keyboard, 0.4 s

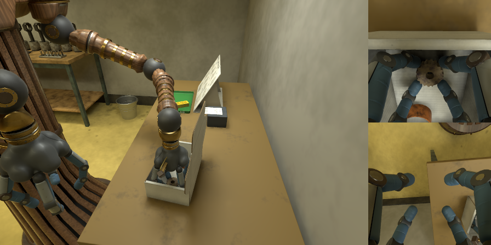R -332 431 332, 0 100 0, 84 0 54, 80, tips 0 -50 179, 49 0 178, 0 50 179, -49 0 179. L -49 636 538, 1 100 -6, -86 -2 -51, 53, tips 0 37 177, 36 0 178, 0 -35 178, -36 0 177. Base. Camera 659, 0 55 84, 100 1 0

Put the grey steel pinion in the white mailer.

R> x1 L> z19 thumb 0 5 1 index 6 0 1 middle 0 -5 1 ring -7 0 2
